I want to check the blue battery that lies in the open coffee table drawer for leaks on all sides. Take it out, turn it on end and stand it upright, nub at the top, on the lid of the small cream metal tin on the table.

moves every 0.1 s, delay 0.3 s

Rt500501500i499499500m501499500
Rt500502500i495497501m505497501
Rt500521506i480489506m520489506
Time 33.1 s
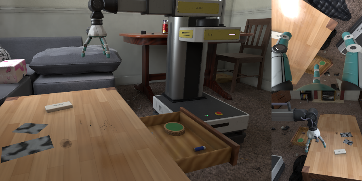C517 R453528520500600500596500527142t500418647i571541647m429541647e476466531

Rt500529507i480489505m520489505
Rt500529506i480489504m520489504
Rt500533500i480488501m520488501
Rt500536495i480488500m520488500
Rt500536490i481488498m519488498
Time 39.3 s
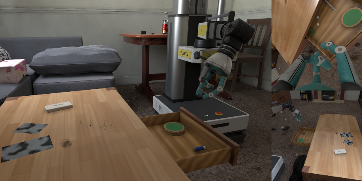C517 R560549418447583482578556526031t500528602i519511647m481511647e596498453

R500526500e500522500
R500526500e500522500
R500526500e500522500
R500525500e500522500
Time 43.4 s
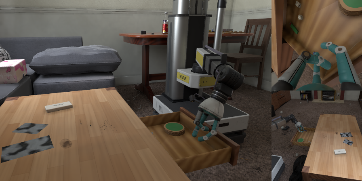C517 R559591417449583477583555514031t500528602i519511647m481511647e595540456

R497504497485516483500
R497503496487517483500
R498502496489517482500
R499502496490517481500
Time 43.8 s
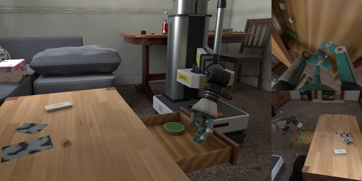C517 R557593416462586465592534482031t500528602i519511647m481511647e588541461

R500503496491518481500
R501503495493519481500
R502502495495519481500
R503502495496519482500
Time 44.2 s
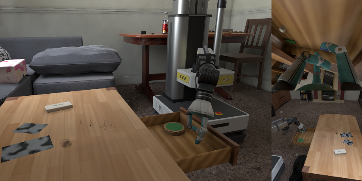C517 R557594414476588459589503455031t500528602i519511647m481511647e580540463

R504502495497520482500
R505501495497520482500
R506501494498521482500
R507501494500521482500
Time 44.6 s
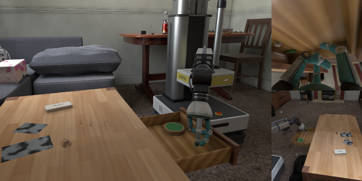C517 R559596411488589457569477431031t500528602i519511647m481511647e575541462

R508501494500521483500
R508501494501521484500
R507501495501516487500
R505500497501511492500
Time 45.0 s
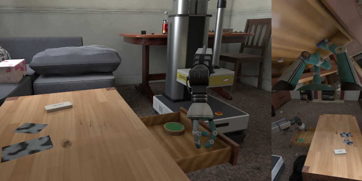C517 R561596409497590457540462417031t500528602i519511647m481511647e571541459

R503500499500506496500
hold
hold
hold
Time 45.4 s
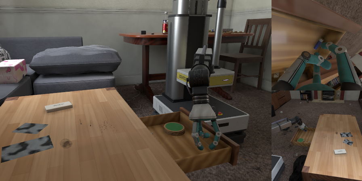C517 R564596407503591458510458410031t500528602i519511647m481511647e570541457

Ri510506500m490506500
Rm489506500
Ri511507500m489507500
Ri512507500m488507500
Rm489506500
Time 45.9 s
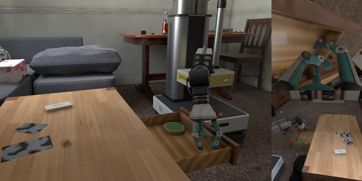C517 R565596407504591458508458410034t500528602i520511647m480511647e570541457

hold
hold
hold
hold
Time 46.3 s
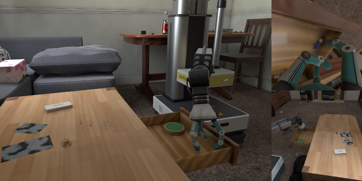C517 R565596407504591458508458410056t500528602i534520647m465520647e570541457

R500502500
R500508500e500508499
R500514500e500513499
R500514500e500514499
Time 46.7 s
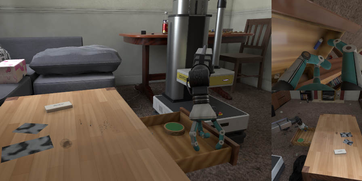C517 R565596407504591458508458410061t500528602i537521647m461522647e570541457

R500508500e500508499
hold
hold
hold
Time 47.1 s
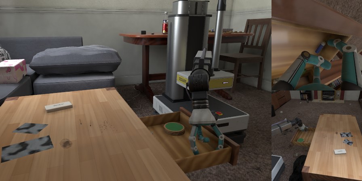C517 R565601407504591458508458410061t500528602i537521647m461522647e570545457

hold
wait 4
R499502499502499500500
R498504498504498500500
R498504497505498501500
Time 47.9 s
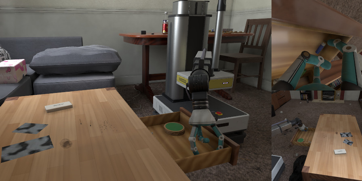C517 R565602407504591458508458410061t500528602i537521647m461522647e570546457

R499504498505499501500
R499504498505499501500
R499503498505498501500
R500502499504498500500
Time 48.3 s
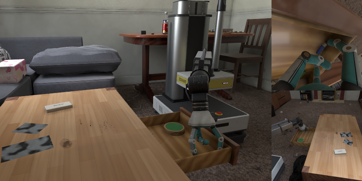C517 R564603406504592462510462408061t500528602i537521647m461522647e570546454

R500502500503499500500
hold
hold
hold
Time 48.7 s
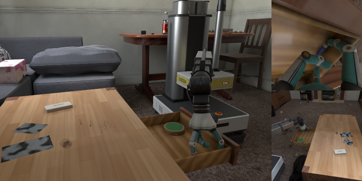C517 R564604406504595469513469406061t500528602i537521647m461522647e569546449

hold
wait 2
Ri494497500m509495500
hold
hold
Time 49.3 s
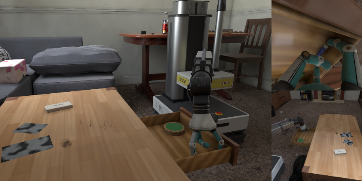C517 R564604406504595470513470406061t500528602i537521647m461522647e569546448

hold
Ri497498499m505498499
Ri496498499m507498499
Ri495497498m509497498
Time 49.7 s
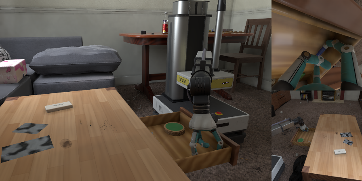C517 R564604406504595470513470406052t500528602i532519647m468518647e569546448

Ri493498498m510497498
Ri492498498
Ri490500498m510499497
hold
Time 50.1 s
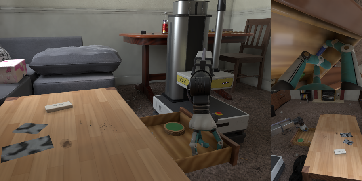C517 R564604406504595470513470406050t500528602i533517647m470517647e569546448

hold
R498500502499499500500
R496499504498498500500
R493498508498497499500
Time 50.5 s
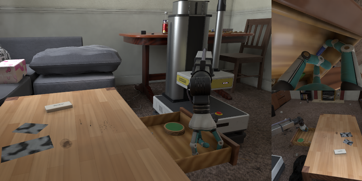C517 R564604406504595470513470406050t500528602i533517646m471516647e569546448

R490498512498496499500
R488499514498495500500
R488500514499495500500
R489501514501495500500
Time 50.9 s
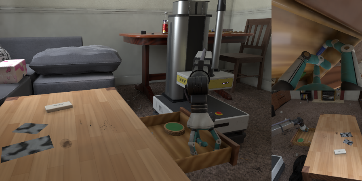C517 R562604408505595468516468407050t500528602i533518646m471516646e567546451

R488501514502495501500
R491501511502496501500
R494501507502497500500
hold
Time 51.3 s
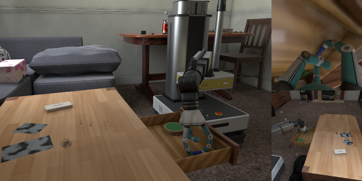C517 R557604414508594468522467408050t500528602i533518646m471516646e562546457

hold
hold
hold
Ri506503500m491505500
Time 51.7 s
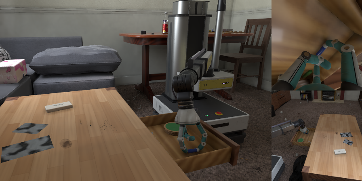C517 R554604418509595470527469409050t500528602i533518646m471516646e559546459

Ri510506500m487508500
Ri514508499m487508499
Ri505503500m492504500
Ri498499500m501500500
Ri494498500
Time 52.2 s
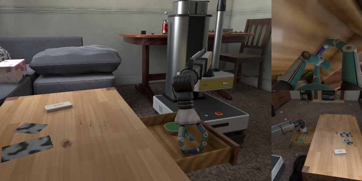C517 R554604417509595470527469409061t500528602i539521646m462521646e559546459

Rm504498500
Ri497499500
Rm502499500
hold
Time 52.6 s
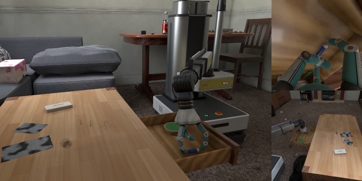C517 R554604417509595470527469409064t500528602i540522646m460523646e559546459

hold
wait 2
R499497501496497500500
R498493501490493501500
R498490500486489503500
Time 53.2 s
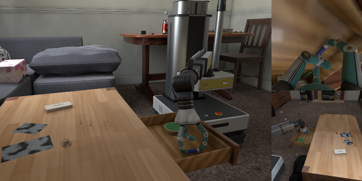C517 R554604417509595470527469409060t500528602i537522646m462522646e559546459

R498488500485486506500
R497488500486485510500
R496489499487485513500
R497491498489485516500
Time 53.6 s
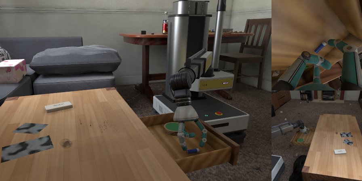C517 R554602417511591460536459416060t500528602i537522646m462522646e558546465

R498493499492486518500
R498494499495488520500
R498495499497489521500
R499496498499489521500
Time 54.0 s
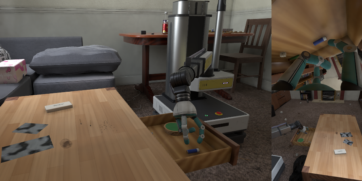C517 R552597416504583444565455439060t500528602i537522646m463522646e560546473

R500497498501490521500
R501498499503491522500
R502499499505491522500
R501500498508491521500
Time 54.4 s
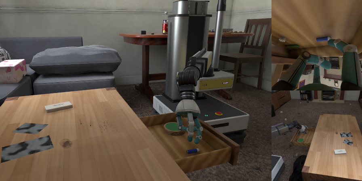C517 R551595416489580441585478453060t500528602i537522646m463522646e567546475

R502500498510492520500
R503500497512493519500
R503500497514493518500
R503501497516493516500
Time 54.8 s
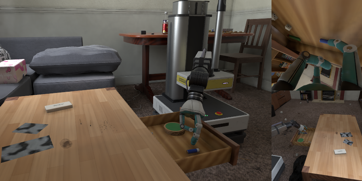C517 R551594415473579445593507464060t500528602i537521646m463522646e576546473

R503502497517492515500
R504502496518492513500
R504502495519493512500
R504502495521493510500
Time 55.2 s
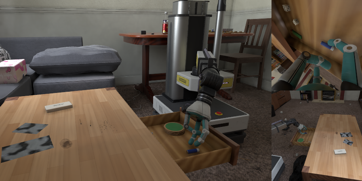C517 R552595414456580459590541482060t500528602i537521646m463522646e584546465

R504502495521493508500
R503502496516495505500
R502501498511497503500
R501501499506498501500
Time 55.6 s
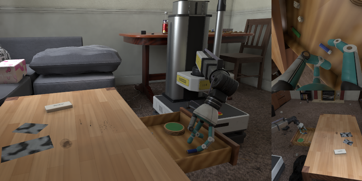C517 R553596413446581477582557507060t500528602i537521646m463522646e590546453

hold
hold
hold
Ri491495500m510495500
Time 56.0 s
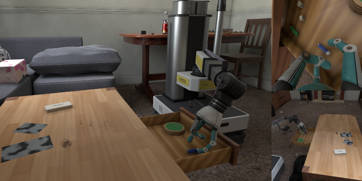C517 R554596412444582486579558519060t500528602i537521646m463522646e592546446

Ri490494502m510494502
Ri490494501m510494501
Ri489494500m511494500
Ri490494499m511494499
hold
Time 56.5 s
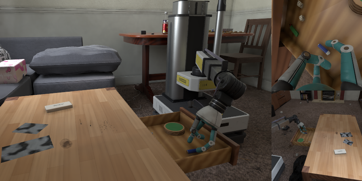C517 R554596412444582486580558519049t500528602i530517647m470517647e592546446

hold
Ri498499500
hold
hold
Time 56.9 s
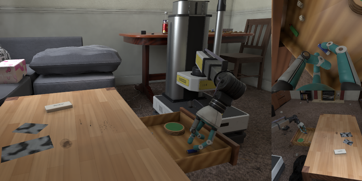C517 R554596412444582486580558519033t500528602i520512647m480512647e592546446

R502503500501500497500
R504507500502500494500
R503508499502500493500
R502508499502500493500
R501508500502499493500
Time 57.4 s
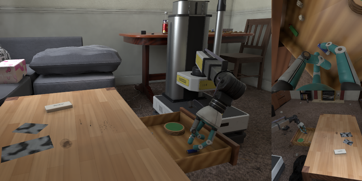C517 R554596412445582487580557519031t500528602i518511647m482511647e592546445

R500507500501499493500
R499505500501500494500
R499503500501500496500
R500502500501500498500
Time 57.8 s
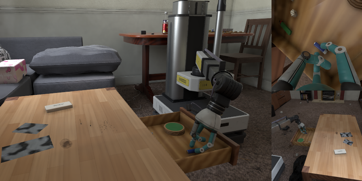C517 R555600412455588489586547521031t500528602i518511647m482511647e588546444

hold
hold
hold
hold
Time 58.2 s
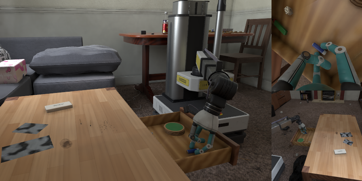C517 R555602412460591490589541522031t500528602i518511647m482511647e585546443

Ri491495500m508495500
hold
Ri492495500m508495500
hold
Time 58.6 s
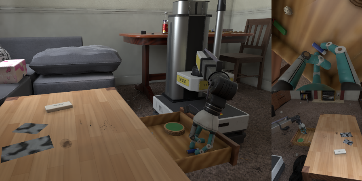C517 R555602412460591490589541522031t500528602i518511647m482511647e585546443

Ri494497499m506497499
Ri492497497m508497497
Ri490497496m510497497
Ri490499495m511498496
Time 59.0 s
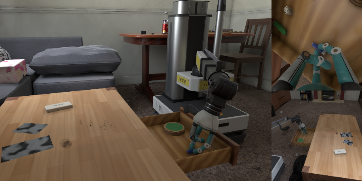C517 R555602412460591490589541522020t500528602i511506648m488506647e585546443

Rt500500498i489500494m512499495
Ri488501493m513501493
hold
hold
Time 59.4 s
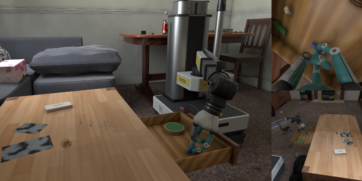C517 R555602412460591490589541522017t500528602i510504648m490504648e585546443

hold
R500499500
hold
hold
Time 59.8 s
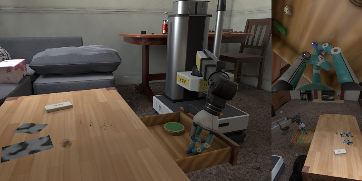C517 R555602412460591490589541522018t500528600i511505647m491505647e585546443

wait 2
R500496500e500496500
R500490500e500489500
R500482500e500483500
R500476500e502479501
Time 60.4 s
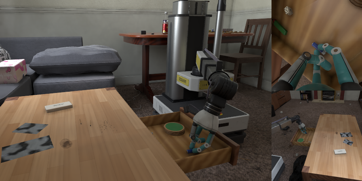C517 R555602412460591490589541522018t500528600i511506647m491506647e585546443

R500471500e503477501
R500472500e503478501
R500473500e501478501
R500473500e501478501
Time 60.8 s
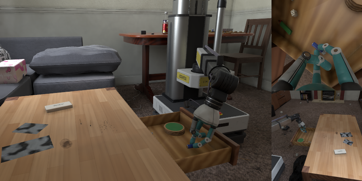C517 R555595412460591490588541522018t500528600i511506647m491506647e585539443

R500474500e500478500
R500473500e501478501
R500475500e500478500
R500480500e497478499
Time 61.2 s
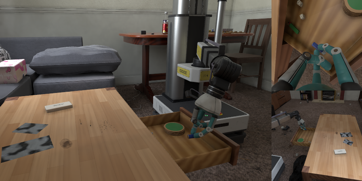C517 R555585412459591490588542522018t500528600i511506647m491506647e586529443

R500488500e497487499
hold
hold
hold
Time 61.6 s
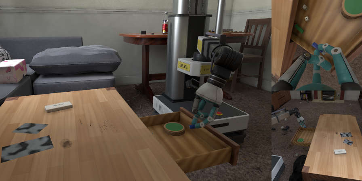C517 R555576412459591490588542522018t500528600i511506647m491506647e585519443

hold
R493499499497503500500
R485499499494508500500
R474498499491513499500
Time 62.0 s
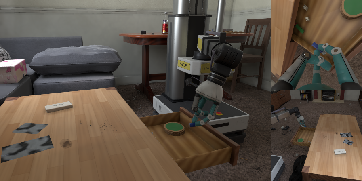C517 R555574412460591490589541522018t500528600i511506647m491506647e585518443

R465497499488517499500
R461496500486519500500
R461495501485520500500
R461495502485520499500
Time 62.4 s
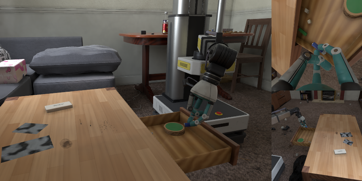C517 R551574412460591488590542512018t500528600i511506647m491506647e580518444

R461494502485519499500
R460494503485519499500
R460493505485519499500
R460493506485519499500
